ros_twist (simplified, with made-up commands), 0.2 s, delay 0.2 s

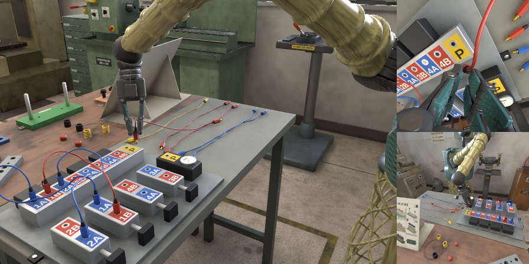R 599 -669 132, 16 29 -95, -86 51 1, 14. Camera 1036 171 548, -57 -71 -42, -77 63 -1

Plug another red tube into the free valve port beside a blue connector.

twist: {linear: {x: 0.116, y: 0.013, z: -0.016}, angular: {x: -0.41, y: 0.16, z: 0.58}}
gripper: {position: 0.000}
